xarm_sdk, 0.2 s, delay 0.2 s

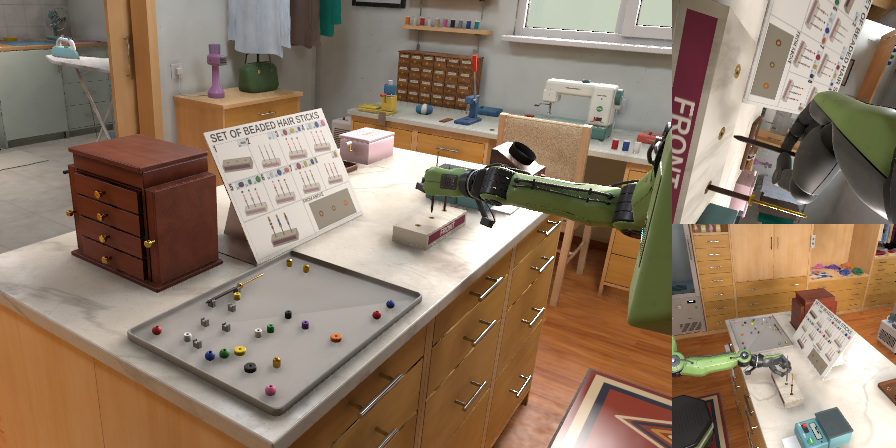R 568 -639 117, 43 -85 -31, 90 42 9, 0, tips 18 37 106, 19 53 108, 7 45 65, -10 42 58. Base. Camera 172 731 551, 40 -84 -36, -89 -44 4
arm.set_servo_cartesian([568.5, -639.3, 116.6, 163.2, 71.0, 99.1])
arm.set_gripper_position(0)
arm.move_thumb(17.8, 36.6, 105.5)
arm.move_index(18.9, 53.0, 108.0)
arm.move_middle(6.8, 44.5, 64.7)
arm.move_ring(-9.9, 42.1, 57.5)
base.move(0.0, 0.0, 0.0)

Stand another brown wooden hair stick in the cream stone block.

arm.set_servo_cartesian([567.0, -639.5, 100.6, 163.1, 70.9, 100.2])
arm.move_thumb(17.7, 38.8, 104.1)
arm.move_index(19.8, 49.8, 105.8)
arm.move_middle(6.8, 44.6, 64.7)
arm.move_ring(-9.9, 42.1, 57.4)
